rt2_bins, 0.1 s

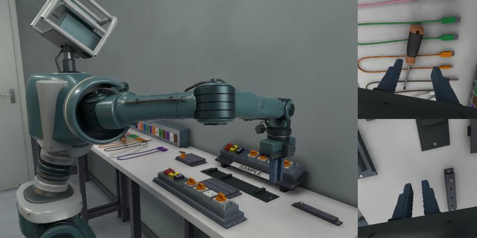R 489 -451 957, -1 0 -100, 100 1 -1, 17. L 460 590 963, 1 -1 -100, 96 -29 1, 50. Base. Camera -197 -939 1288, 56 81 -18, 82 -57 -1

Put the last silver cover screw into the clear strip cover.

0 143 121 125 128 128 128 216 128 128 128 128 128 128 139 128 128 128
